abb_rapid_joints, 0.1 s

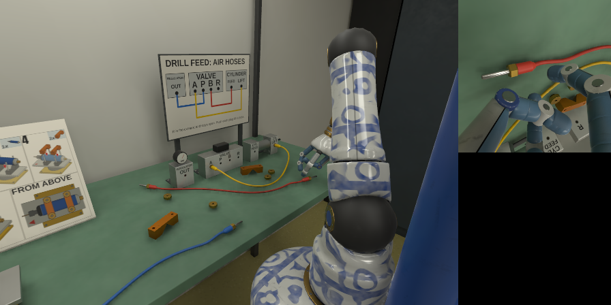R joints 44 29 -22 102 39 69 -134, 363 -308 888, 32 37 -88, 58 66 48, 36, tips 0 28 102, 21 12 147, -21 12 146. Torso joints 442. Base. Camera -73 411 1277, 72 -59 -36, -64 -77 -1
MoveAbsJ [43.9,28.6,-21.7,102.4,39.5,69.4,-133.7], vmax, fine, tool0;
g_MoveTo 35.7;
Set_thumb [0.0,28.2,102.0];
Set_index [21.3,12.5,146.6];
Set_middle [-21.3,12.3,146.5];
Set_torso [442.5];
Set_base [0.0,0.0,0.0];

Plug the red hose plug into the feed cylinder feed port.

MoveAbsJ [41.3,22.6,-24.3,111.1,44.7,59.7,-120.9], vmax, fine, tool0;
g_MoveTo 35.8;
Set_thumb [0.0,27.8,102.2];
Set_index [21.8,12.4,146.8];
Set_middle [-21.2,12.2,146.5];
Set_base [-0.1,0.0,0.0];
